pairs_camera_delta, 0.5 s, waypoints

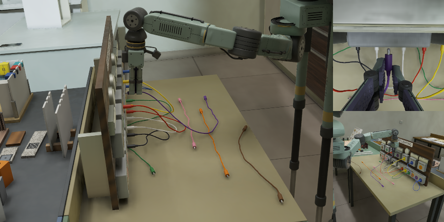R -109 -79 1519, -4 91 40, -10 -41 91, 11. Base. Camera 723, -7 -91 -41

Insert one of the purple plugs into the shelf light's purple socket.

position x=-10 y=+1 z=+0 rotation rx=-0.6 ry=-0.2 rz=+0.2 grip=-11
